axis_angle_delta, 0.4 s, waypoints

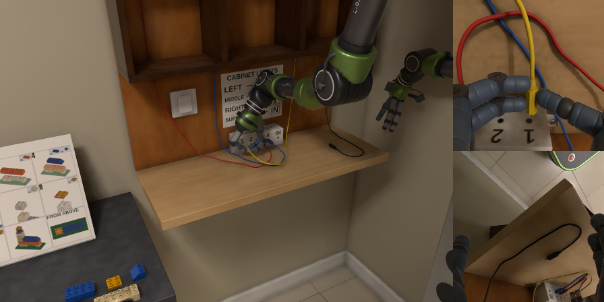R 431 -187 80, 4 35 -94, -83 53 16, 126, tips 0 -75 146, 12 74 147, -12 74 147. L 530 292 28, 4 0 -100, 5 100 0, 5, tips 0 15 127, 12 -7 129, -12 -8 130. Base. Camera -464 768 590, 83 -33 -45, -39 -92 -4

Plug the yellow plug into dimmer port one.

right position: 0.0 0.0 0.0
left position: 0.2 0.1 -0.6; rotation: 0.08 1.00 0.00 2.8; gripper: 0.0; thumb: 0.0 -0.8 -0.5; index: 0.0 0.7 -0.3; middle: 0.0 0.8 -0.4
base: 0.0 0.0 0.0
